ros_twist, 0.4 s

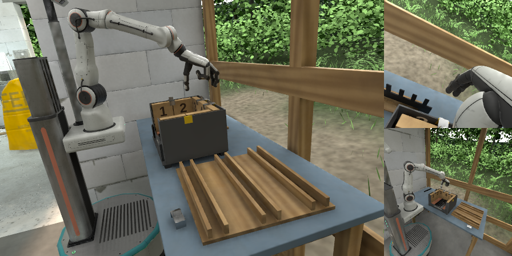R 609 -154 287, 6 15 -99, 99 -14 4, 120, tips 22 -2 177, 33 136 178, 9 142 178, -14 57 94, -30 56 84. Base. Camera 270 -1323 475, 21 92 -32, 96 -26 -11

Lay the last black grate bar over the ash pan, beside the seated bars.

twist: {linear: {x: 0.050, y: 0.262, z: -0.059}, angular: {x: -0.04, y: 0.01, z: 0.48}}
gripper: {position: 0.086}
thumb: {thumb_x: 0.000, thumb_y: 0.035, thumb_z: 0.001}
index: {index_x: 0.000, index_y: -0.036, index_z: 0.000}
middle: {middle_x: 0.000, middle_y: -0.035, middle_z: 0.000}
ring: {ring_x: 0.000, ring_y: 0.000, ring_z: 0.000}
little: {little_x: 0.000, little_y: 0.000, little_z: 0.000}
cmd_vel: {linear: {x: 0.000, y: 0.000}, angular: {z: 0.000}}
